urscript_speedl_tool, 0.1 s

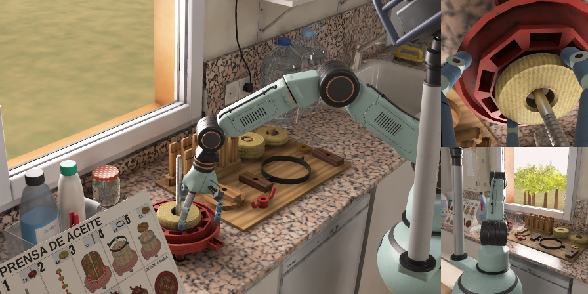R -36 976 1512, -15 99 -1, -99 -15 -5, 125, tips 0 -67 150, 63 32 148, -65 33 148. Base. Camera 1060, 2 45 89, 100 -4 0

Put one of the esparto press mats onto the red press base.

speedl(in_tool([0.000, 0.000, 0.000, 0.00, 0.00, 0.00]), a=5)
rq_move(0)
set_thumb([0.000, -0.031, -0.009])
set_index([0.054, 0.042, -0.019])
set_middle([-0.049, 0.030, -0.019])
set_base([0.000, 0.000, 0.00])
